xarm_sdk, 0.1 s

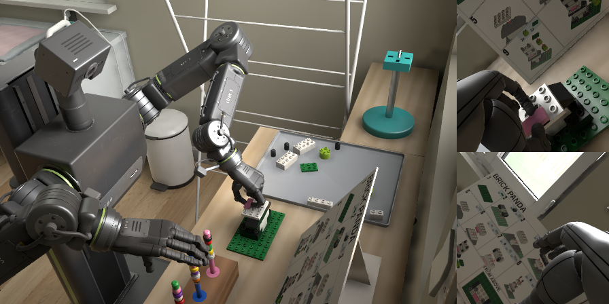R 470 -281 286, 31 14 -94, 85 40 34, 81, tips 13 -10 103, 18 89 104, 3 90 105, -11 90 102, -24 88 86. L 450 68 72, 0 -1 -100, -100 5 0, 5, tips 16 -27 90, 16 -50 91, 6 -37 53, -9 -36 47, -18 -35 42. Base. Camera 771 -652 854, -36 70 -61, 91 40 -8
right.set_servo_cartesian([470.2, -280.9, 285.8, 160.0, 0.0, 114.9])
right.set_gripper_position(850)
right.move_thumb(12.5, -10.4, 103.3)
right.move_index(17.7, 89.0, 104.3)
right.move_middle(3.3, 89.6, 105.3)
right.move_ring(-10.5, 89.9, 102.2)
right.move_little(-23.7, 87.8, 85.8)
left.set_servo_cartesian([449.9, 68.4, 71.7, 179.8, -0.7, -92.9])
left.set_gripper_position(49)
left.move_thumb(15.9, -26.7, 90.5)
left.move_index(16.3, -50.5, 91.2)
left.move_middle(5.6, -37.4, 52.7)
left.move_ring(-8.6, -35.9, 46.7)
left.move_little(-18.3, -35.0, 42.4)
base.move(0.0, 0.0, 0.0)

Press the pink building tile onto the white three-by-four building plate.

right.set_servo_cartesian([470.4, -281.0, 285.7, 160.0, 0.0, 114.9])
left.set_servo_cartesian([449.9, 68.4, 69.9, 179.7, -0.6, -92.9])
left.set_gripper_position(0)
left.move_thumb(16.7, -34.8, 87.2)
left.move_index(17.1, -43.1, 87.8)
left.move_middle(5.6, -36.9, 53.4)
left.move_ring(-8.7, -36.1, 46.4)
left.move_little(-18.0, -35.0, 42.4)
base.move(-0.2, 0.1, 0.0)
